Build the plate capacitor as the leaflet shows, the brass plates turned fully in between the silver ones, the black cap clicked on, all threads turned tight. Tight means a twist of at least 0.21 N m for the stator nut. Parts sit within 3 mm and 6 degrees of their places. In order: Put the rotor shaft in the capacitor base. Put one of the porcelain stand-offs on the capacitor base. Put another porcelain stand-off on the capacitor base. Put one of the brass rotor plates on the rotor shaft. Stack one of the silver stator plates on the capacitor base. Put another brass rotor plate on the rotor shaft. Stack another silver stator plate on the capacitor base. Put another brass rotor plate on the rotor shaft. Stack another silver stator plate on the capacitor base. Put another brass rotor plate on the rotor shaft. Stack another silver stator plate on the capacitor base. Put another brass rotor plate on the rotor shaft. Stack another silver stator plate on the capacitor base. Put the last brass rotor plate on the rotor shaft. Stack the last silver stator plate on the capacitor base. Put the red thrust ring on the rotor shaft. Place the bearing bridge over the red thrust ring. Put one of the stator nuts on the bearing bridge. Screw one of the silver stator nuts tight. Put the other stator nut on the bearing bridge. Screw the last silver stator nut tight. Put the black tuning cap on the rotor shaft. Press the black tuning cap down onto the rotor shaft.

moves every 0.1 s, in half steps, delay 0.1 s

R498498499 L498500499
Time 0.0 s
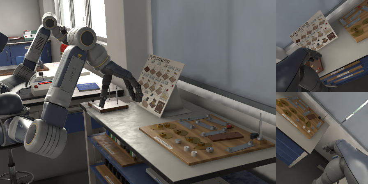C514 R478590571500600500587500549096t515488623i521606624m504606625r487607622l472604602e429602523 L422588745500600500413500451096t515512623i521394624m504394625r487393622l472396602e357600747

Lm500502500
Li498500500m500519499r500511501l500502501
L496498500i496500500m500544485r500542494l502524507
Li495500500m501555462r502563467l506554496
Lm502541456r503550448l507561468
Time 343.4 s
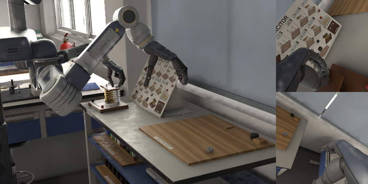C514 R515578578500600500599500514096t515488623i521606624m504606625r487607622l472604602e439576540 L461633820500600500402500518020t516471624i524436625m506436624r490457556l478458551e377591781

L499500497500482500500t500502500i500497500m500497500
L499500497499456502500t500502500i500496500m500496500
L496500498499428502500t500503500i500495500m500496500e452494501
L496498498502418501500t501502499m500498500e457494499
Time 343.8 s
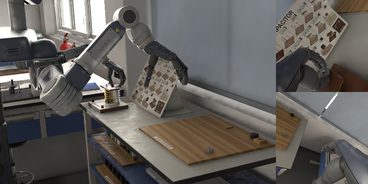C514 R515578578500600500599500513096t515488623i521606624m504606625r487607622l472604602e439576540 L462633820500600500400500500027t515475625i524434626m506433625r490458556l478458551e372592781

L497498497500418500500r500500501
L499498497500416500500t500501500i500499500m500499500r500500503l500501501
L500498500500416500500r500501504l501502505
L500498500500414500500r500501507l500501504
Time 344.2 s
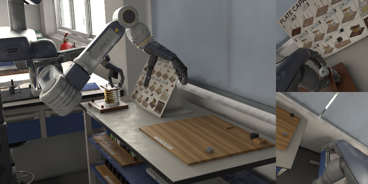C514 R514578578500600500599500513096t515488623i521606624m504606625r487607622l472604602e439576540 L461633820499600500419500442031t516477624i524430626m506431625r490458557l478459551e366590781

L500498500500408500500t499499500m500499501l500501503e554484506
L498498499500404500500r500501504l500500502
L498498499500402500500r500500502e588488499
L498500499499400502500r500500502l500500502
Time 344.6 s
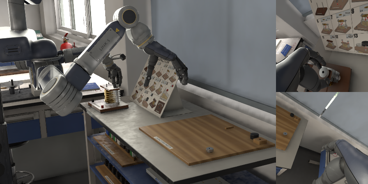C514 R515578578500600500599500513096t515488623i521606624m504606625r487607622l472604602e439576540 L462633820500600500473500404032t515477624i524430626m506430625r490460564l478460556e376588782

L498500499499400502500
L499500497499406502500l500500502e602488475
L497500497499442502500
L495498496499480502500l501500501
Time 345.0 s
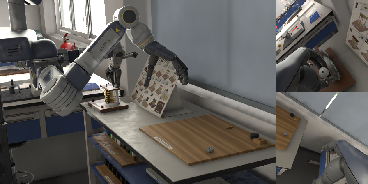C514 R515578578500600500599500514096t515488623i521606624m504606625r487607622l472604602e439576540 L462633820501600500544500410032t515477624i524430626m506430626r490460566l478460558e396586779

hold
L496498498500500500500
hold
L500500500t500496500i500505500m500505500
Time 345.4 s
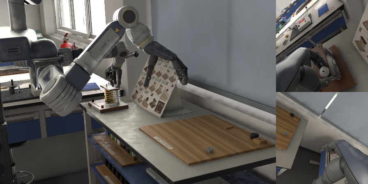C514 R514578578500600500599500514096t515488623i521606624m504606625r487607622l472604602e438576540 L462633820500600500552500415032t515477624i524430626m506430626r490460566l479460559e399585778

L500500500500502500500t500495500i500506500m500506500
L497500501500506500500t500495500i500506500m500506500
L496500500500508500500t500495500i499502500m500501500
L496500498500508500500t500499499i499502499m500502499
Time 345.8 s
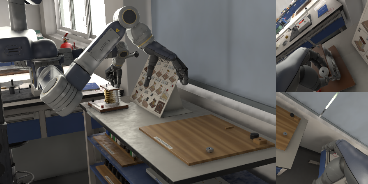C514 R515578578500600500599500514096t515488623i521606624m504606625r487607622l472604602e439576540 L462633820500600500550500414023t515473625i524435626m506434626r490460566l479460559e399585778

L498500499500508500500t500493498i499505499m500504498r500500499
L498500499500510500500t501488496i499508498m500508497r500500497l500500497
L498498499500520500500m500506498
L498498499500536500500t500489497m500506498r500500497
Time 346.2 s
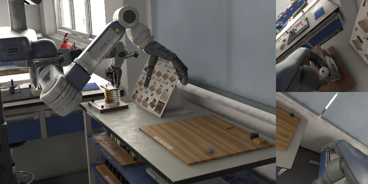C514 R515578578500600500599500514096t515488623i521606624m504606625r487607622l472604602e439576540 L462633820500600500544500410021t515471624i524436626m506435625r490460565l479460558e397586778

L498498499498566499500r500500497l501499498e430502516
L498498499498594499500l501499498
L498498499499608497500t500488497r500500497l500499498e398508510
L498498499501608498500t500487497i499507498m500506498r500500497l500500498
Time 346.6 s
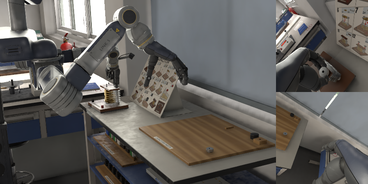C514 R515578578500600500599500514096t515488623i521606624m504606625r487607622l472604602e439576540 L462633820499600500498500400020t515471624i524436626m506436625r490460561l479460555e383587782

L498498499501600498500t501485496i499508497m500507497l500500498e429506498
L500498500501590498500t501484495i499509497m500508497r500499497l500499498e453502497
L500498500501584498500
L498498499498582499500i499508498l500499499
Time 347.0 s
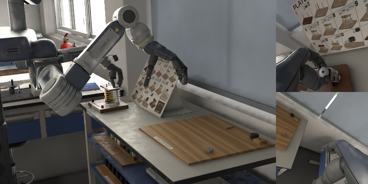C514 R515578578500600500599500513096t515488623i521606624m504606625r487607622l472604602e439576540 L462633820499600500430500428020t515471624i524437625m506436625r491459558l479459552e367588782

L498498499498582499500r499499499l500500499
L498498499501586498500
L498498499501588498500e550498504
L498498499500578500500
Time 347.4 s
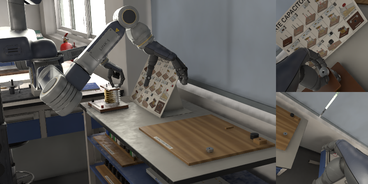C514 R515578578500600500599500514096t515488623i521606624m504606625r487607622l472604602e439576540 L461633820500600500402500483020t516471624i524437625m506437625r490458556l478458551e369592781

L501498498501544498500
L499498497501514498500
L499498497t499483495m500505498r500499499
hold
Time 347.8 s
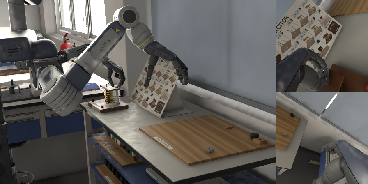C514 R515578578500600500599500514096t515488623i521606624m504606625r487607622l472604602e439576540 L462633820501600500402501518019t516472624i524437625m506437625r490458556l478458551e376590781

Lt499489497i499505499m500504499r500499500
L499498497501498503500t500497500i500501500m500501500r500501500
L499498497501494503500t500501500i500499500m500499500
L498498499500490500500t501502500i500498500m500498500
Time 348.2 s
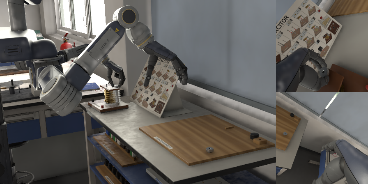C514 R515578578500600500599500514096t515488623i521606624m504606625r487607622l472604602e439576540 L462633820500600500402500518021t516472624i524437626m506436625r490458556l478458551e376590781

L498500499500478500500t501503500i500496500m500496500
L498500499500450500500t500503500i500495500m500496500
L496500498500426500500e448494499
L496498498500418500500
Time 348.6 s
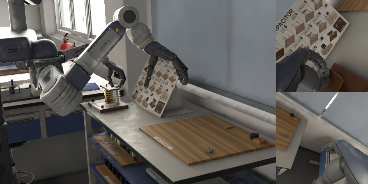C514 R515578578500600500599500513096t515488623i521606624m504606625r487607622l472604602e439576540 L462633820500600500400500497028t516476625i525433626m506433625r490458556l478458551e371591781

L499498497500416500500t499500500i500498500m500498500r500501504l500501504e480490500
L501498498500416500500i499499500r500501503l500501503
L500498500500416500500r500501507l501502506
L498498499500412500500l500501503
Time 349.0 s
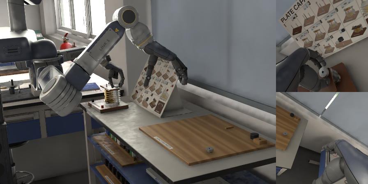C514 R514578578500600500599500513096t515488623i521606624m504606625r487607622l472604602e439576540 L462633820500600500420500439032t516477624i524430626m506430625r490459559l478459554e366589781

L498500499500406500500r500500503l500500503e557484505
L498498499500402500500r500500502l500500502
L498498499500402500500r500500502l501501502
L499500497499402502500r500500502l501501502e601490489
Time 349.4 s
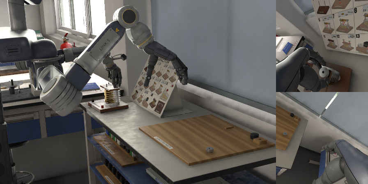C514 R515578578500600500599500514096t515488623i521606624m504606625r487607622l472604602e439576540 L462633820501600500477500403032t515477624i524430626m506430625r490460563l478460558e377586782

L498500499499400502500r500500502
L499498497499412502500
L497500497499450502500
L494500498499484502500
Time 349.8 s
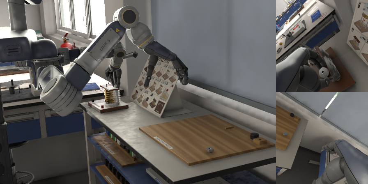C514 R515578578500600500599500514096t515488623i521606624m504606625r487607622l472604602e439576540 L462633820501600500546500411032t515477624i524430626m506430625r490460566l479461560e397585779

hold
L496500498
hold
Lt500498500i500502500m500502500
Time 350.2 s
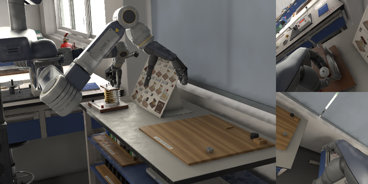C514 R514578578500600500599500514096t515488623i521606624m504606625r487607622l472604602e439576540 L462633820500600500552500415032t515477624i524430626m506430625r490460566l479461560e399585778

L498500499500502500500t500495500i500506500m500505500
L498498499500504500500t500495500
L497498501500506500500t499495500i500506500m500505500
L498498499500508500500t499495500i500500499m501500500
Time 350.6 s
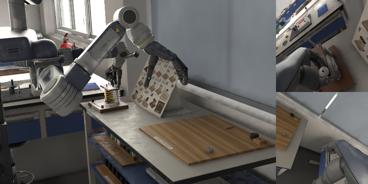C514 R515578578500600500599500513096t515488623i521606624m504606625r487607622l472604602e439576540 L462633820500600500551500414024t516473625i524434626m506433626r490460566l479461560e399585778

L498498499500508500500t500496499i500503499m500502499
L498500499500508500500t501489497i499506498m500505498r500500498l500499498
L498500499500518500500t501486496i499510498m500508497r500500497l501500497e482498505
L498498499501530498500t501486496i499508498r500500497l501500497
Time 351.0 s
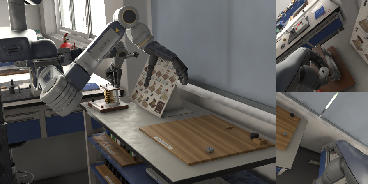C514 R515578578500600500599500513096t515488623i521606624m504606625r487607622l472604602e439576540 L462633820500600500546500411022t515471625i524435625m506434625r490460566l479461559e397585778

L497498501501556498500t501490497i499506499m500506498r500500497l501500497e441496516
L497498501498588499500i499506498r500500497
L497498501498606499500t501489497r500500497l500500498
L498498499501610498500t500486496i499506498m500506498r500500497l500500498e404512504
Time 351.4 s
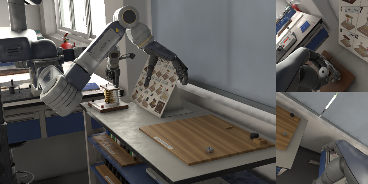C514 R515578578500600500599500514096t515488623i521606624m504606625r487607622l472604602e439576540 L462633820500600500504500400020t516471624i524436625m506435625r490460562l479461555e384585782

L498498499501602498500t500484495i499507498l500500498e419498500
L498498499501592498500t500483495m500507497r500499497l500499498
L500498500499586497500
L500498500498584499500t500484495i498508498l500499499e485514495
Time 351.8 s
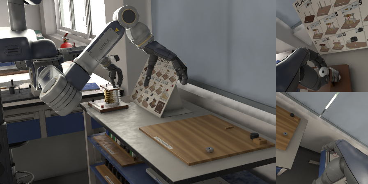C514 R514578578500600500599500513096t515488623i521606624m504606625r487607622l472604602e439576540 L461634820499600500434500425020t516471624i524436625m506436625r490460558l479460553e367586782

L500498500500582500500r499499499l500499499
L500498500501582498500
L498498499501586498500
L498498499500584500500i499507498m500506498r500498499l500499499
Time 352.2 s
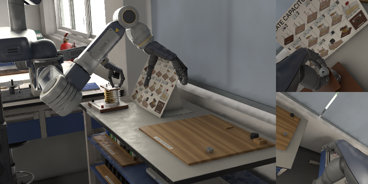C514 R515578578500600500599500514096t515488623i521606624m504606625r487607622l472604602e439576540 L461633820500600500403500478020t516471624i524437625m506436625r490459557l478459552e367590781

L501498498498556499500
L501498498500522500500
hold
L499498497
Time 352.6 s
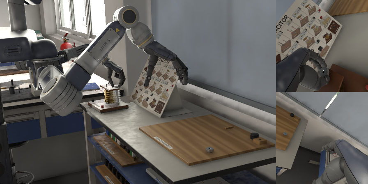C514 R515578578500600500599500514096t515488623i521606624m504606625r487607622l472604602e439576540 L461633820500600500402500518020t517471624i524436625m506437625r490457556l478458551e376590781

Lt499486496i499506498m500504498
L499498497500498500500t499495499i500502500m500502500
L499498497500494500500t500501500i500499500m500499500
L499498497499490502500t500502500i500498500m500498500e495494502
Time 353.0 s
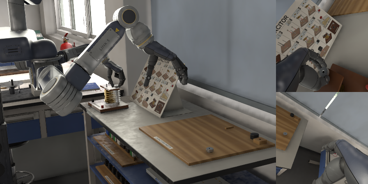C514 R515578578500600500599500514096t515488623i521606624m504606625r487607622l472604602e439576540 L462633820501600500402501518021t517472624i524436625m506436625r490457556l478458551e376591781

L499498497499484502500t500502500i500497500m500497500
L498498499500460500500t500503500i500495500m500496500
L496500498500432500500m500496500
L496498498500418500500e456484501
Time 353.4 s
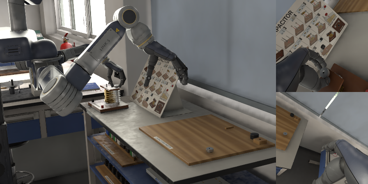C514 R515578578500600500599500513096t515488623i521606624m504606625r487607622l472604602e439576540 L462633820500600500400500501028t517476625i524433626m506433625r490457556l478458551e372590781

L496498498500418500500r500501504l500501503e473480501
L499498497500418500500t499500500i500499500m500499500
L501500498500418500500r500502507l501502506
L500498500500416500500l500501503
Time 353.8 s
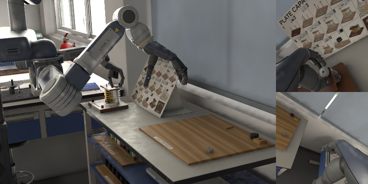C514 R514578578500600500599500513096t515488623i521606624m504606625r487607622l472604602e439576540 L461633820500600500418500443031t517477625i524430625m506430625r490458559l478459553e365587782

L500498500500410500500t499500500r500499503l500500503
L498500499500406500500r500500502l500500502e568486503
L498500499500402500500r500500502
L498498499499400502500r500501502
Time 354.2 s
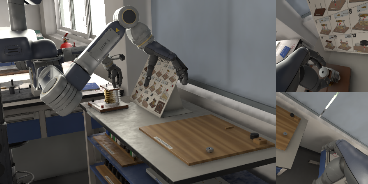C514 R515578578500600500599500514096t515488623i521606624m504606625r487607622l472604602e439576540 L462633820500600500470500405032t516477625i524430625m506430625r490458564l478460557e375584783

L499500497499400502500l501500501e607494483
L499500497499404502500
L497498497499434502500
L495500496499472502500l500501501
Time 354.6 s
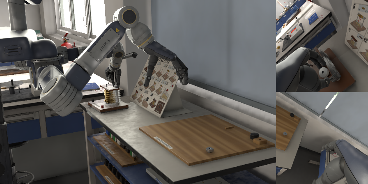C514 R515578578500600500599500513096t515488623i521606624m504606625r487607622l472604602e439576540 L462633820501600500542500409032t515477625i524430625m506430625r490459566l479460559e395583779

hold
hold
hold
hold
